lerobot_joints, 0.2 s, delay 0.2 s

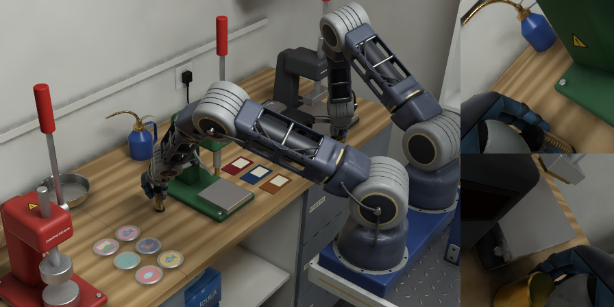R joints 10 55 -22 116 31 -18 17, 617 -417 925, 0 0 -100, 40 -92 0, 36, tips 13 16 104, 17 64 105, 3 65 105, -10 59 102. L joints 25 64 25 87 32 1 -58, 831 160 938, -2 -14 -99, -99 17 0, 18, tips 13 -25 103, 18 -54 105, 3 -57 105, -10 -51 102. Torso joints 686. Camera -231 1143 1982, 54 -65 -53, -77 -64 1
{"right_j1.pos": 9.8, "right_j2.pos": 54.6, "right_j3.pos": -21.8, "right_j4.pos": 116.5, "right_j5.pos": 30.6, "right_j6.pos": -17.7, "right_j7.pos": 16.5, "right_grip.pos": 45, "right_thumb_x.pos": 13.1, "right_thumb_y.pos": 15.6, "right_thumb_z.pos": 104.1, "right_index_x.pos": 17.4, "right_index_y.pos": 63.7, "right_index_z.pos": 105.2, "right_middle_x.pos": 2.9, "right_middle_y.pos": 65.1, "right_middle_z.pos": 105.2, "right_ring_x.pos": -10.5, "right_ring_y.pos": 59.2, "right_ring_z.pos": 102.4, "left_j1.pos": 25.2, "left_j2.pos": 63.7, "left_j3.pos": 25.4, "left_j4.pos": 86.7, "left_j5.pos": 31.6, "left_j6.pos": 1.3, "left_j7.pos": -57.8, "left_grip.pos": 22, "left_thumb_x.pos": 13.2, "left_thumb_y.pos": -25.2, "left_thumb_z.pos": 103.5, "left_index_x.pos": 17.8, "left_index_y.pos": -54.0, "left_index_z.pos": 105.0, "left_middle_x.pos": 2.6, "left_middle_y.pos": -56.5, "left_middle_z.pos": 105.2, "left_ring_x.pos": -10.5, "left_ring_y.pos": -50.5, "left_ring_z.pos": 102.4, "t1.pos": 685.8}

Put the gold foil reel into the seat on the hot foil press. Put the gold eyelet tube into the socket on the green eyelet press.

{"right_j1.pos": 8.2, "right_j2.pos": 45.6, "right_j3.pos": -23.9, "right_j4.pos": 120.9, "right_j5.pos": 27.3, "right_j6.pos": -14.6, "right_j7.pos": 13.1, "right_grip.pos": 27, "right_thumb_x.pos": 14.1, "right_thumb_y.pos": 38.4, "right_thumb_z.pos": 98.2, "right_index_x.pos": 17.4, "right_index_y.pos": 48.8, "right_index_z.pos": 102.3, "right_middle_x.pos": 4.0, "right_middle_y.pos": 55.1, "right_middle_z.pos": 103.4, "right_ring_x.pos": -10.5, "right_ring_y.pos": 57.4, "right_ring_z.pos": 102.4, "left_j1.pos": 23.4, "left_j2.pos": 56.3, "left_j3.pos": 21.8, "left_j4.pos": 85.2, "left_j5.pos": 30.4, "left_j6.pos": 12.5, "left_j7.pos": -56.3, "left_grip.pos": 4, "left_thumb_x.pos": 14.1, "left_thumb_y.pos": -37.2, "left_thumb_z.pos": 100.0, "left_index_x.pos": 16.9, "left_index_y.pos": -44.8, "left_index_z.pos": 102.1, "left_middle_x.pos": 4.0, "left_middle_y.pos": -48.1, "left_middle_z.pos": 102.6, "left_ring_x.pos": -10.5, "left_ring_y.pos": -48.7, "left_ring_z.pos": 102.4, "t1.pos": 685.9}
